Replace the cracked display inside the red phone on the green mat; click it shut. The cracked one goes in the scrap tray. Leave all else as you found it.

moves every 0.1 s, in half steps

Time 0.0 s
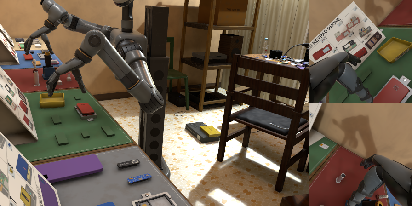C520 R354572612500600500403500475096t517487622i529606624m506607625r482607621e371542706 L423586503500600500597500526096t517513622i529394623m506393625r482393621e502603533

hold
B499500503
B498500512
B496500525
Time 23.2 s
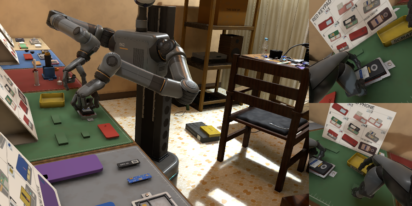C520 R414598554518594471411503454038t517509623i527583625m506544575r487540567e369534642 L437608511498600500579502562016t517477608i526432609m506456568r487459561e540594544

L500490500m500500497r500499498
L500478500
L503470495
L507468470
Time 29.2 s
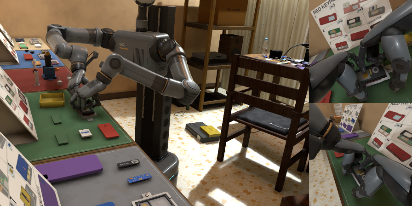C520 R435604524551585485458509409038t517509623i527583625m506544575r487540567e372551628 L437608511490598515578499562030t517485608i527422609m506456575r487460566e541595545

R500518500 L500516500
hold
R501506502500500500500
hold
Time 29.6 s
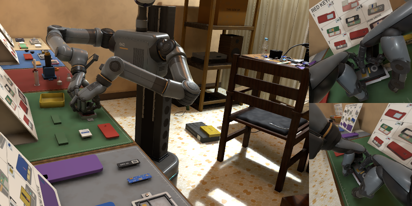C520 R435606524550585484458508409038t517509623i527583625m506544575r487540567e372552628 L437610511490598515578499562030t517485608i527422609m506456575r487460566e541596545

hold
Ri500499500 Lt500496500i500505500
hold
Lt500501500i500505500
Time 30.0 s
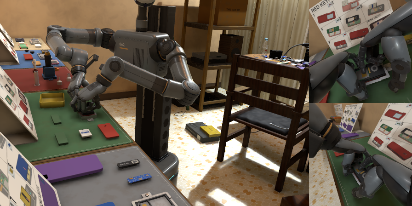C520 R435606524551585484458507409038t517509623i527583625m506544575r487540567e372552628 L437610511490598515578499562027t517484608i526426609m506456575r487460566e541596545

Lt500499499i500501499
Lt500495499i500503499m500500498r500500499
Lm500500497r500500497
Li500504499m500500497
Lm500500497r500500497
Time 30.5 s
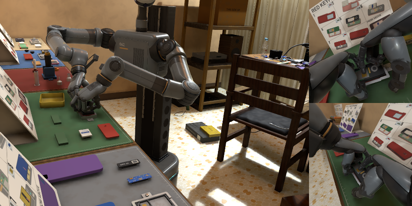C520 R435606524550585484458507409038t517509623i527584625m506544575r487540567e372552628 L437609511490598515578499562026t517483608i526426609m506456572r487460564e541596545

Lm500500497r500499498
Lr500499498
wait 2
Ri500498500 L499500498
L499498498
L500496500
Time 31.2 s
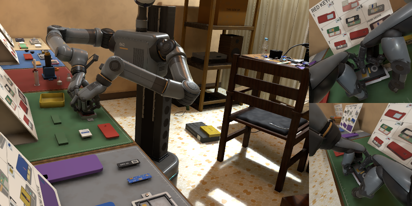C520 R435606524551585484458507409038t517509623i527583625m506544575r487540567e372552628 L437609511490598515578498562026t517483608i526426609m506456569r487459561e541596545

L500496500
L497494499t501494499i500506499m500500499r500500499
hold
L500492500t501492498i499507498m500500497r500500498
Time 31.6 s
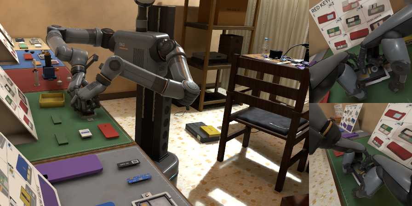C520 R435606524551585484458507409038t517509623i527583625m506544575r487540567e372552628 L437609511490598515578498562025t517483609i526427610m506456568r487459561e541595545

Lr500499498
Lt501491497i499508497m500500497r500499498
Lm500499498r500499498
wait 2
Ri500500501 L500494500
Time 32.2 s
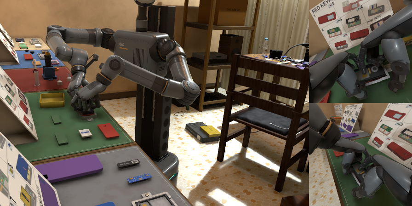C520 R435605524551585483458507409037t517509623i527583625m506544575r487540567e372552628 L437609511490598515578498562026t516483609i526426610m506455565r486457558e541595545

L500492500t502491497m500500499r500500499
hold
R501508502
hold
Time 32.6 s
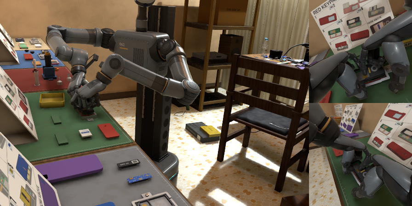C520 R435606524550585484458507409038t517509623i527583626m506544575r487540567e372552628 L437607511490598515578499562026t517482608i526426610m506455564r486457557e541595545

Ri500500499
hold
hold
R500498500
R500490500
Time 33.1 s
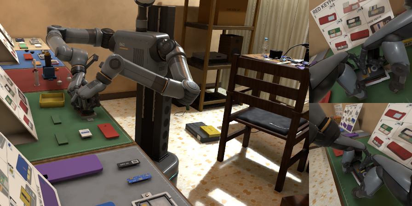C520 R435606524550585484458508409038t517509623i527583625m506544575r487540567e372552628 L437607511490598515578499562026t517482608i526426610m506455564r486457557e541595545

R500480500
R497470503
R489464518503510503500
R481464531504520505500
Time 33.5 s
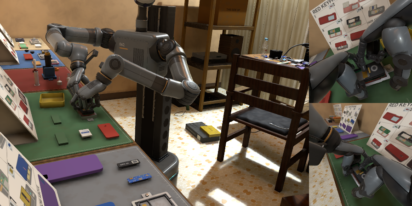C520 R434600526549585484456509411038t517509623i527583625m506544575r487540567e371548629 L437608511490598515578498562026t517482608i526426610m506455564r486457557e541595545

R472476543504526507500 L500492500
R467488548505530509500 L500486500
R466494551506532511500 L500478500
R466496551508532510500e498462526 L495472497
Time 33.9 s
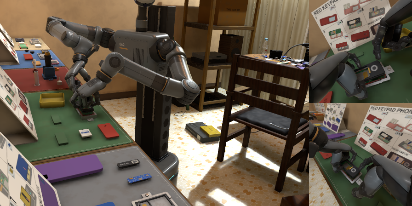C520 R427596536540589476437508423038t517509623i527583625m506544575r487540567e369541636 L437605511490598515578498562026t517482608i526426610m506455564r486457557e541594544

R466496551508532510500 L475474483
R466496551506532511500 L455480464
R464496550506532511500 L438490451499500498500
R466498549508530510500 L430498447
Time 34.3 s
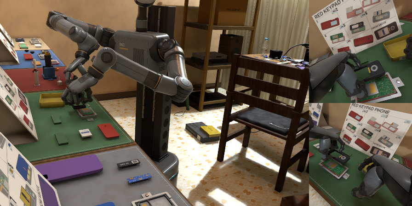C520 R419596547527592471420505441038t517509623i527583625m506544575r487540567e369534641 L428601504490598516579498562026t517482608i526426610m506455564r486457557e530590540

R472508543507526508500 L430502445498500501500
R479518532506522506500 L435506448
R489514516504512505500 L452520461496500501500t501492499i499510496
L469536476
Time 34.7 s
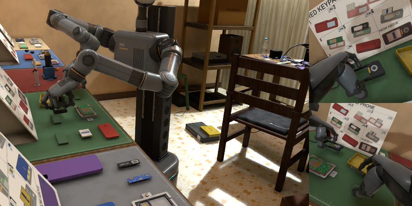C520 R414598554518594471411503454038t517509623i527583625m506544575r487540567e369533643 L415603494491598516579498561026t517483608i526426610m506455564r486457557e515586539

L488544489498500501500
L497542497
L500532500
L500518500t502491497i499508496
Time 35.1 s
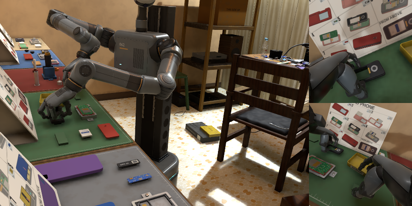C520 R414598553518594471411503454038t517509623i527583625m506544575r487540567e369533642 L413611493491598515579498561026t517483609i526427609m506455564r486457557e514589540

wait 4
Lt501495499i500505499
Lt500500501i500501500
Lt500501500i500499500
Lt500502500i500498500
Lt500503500i500497500
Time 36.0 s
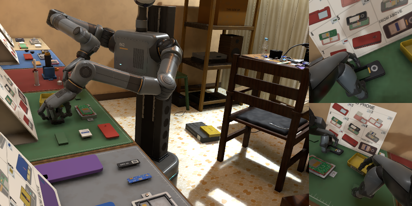C520 R414598553518594471411503454038t517509623i527583625m506544575r487540567e369533642 L413612493491598515579498561027t517484608i527425609m506455564r486457557e514589540

L500502500i500497500
Li500498500m500500502r500501502
R501500502 Lm500501505r500501505
Lm500500506r500501505
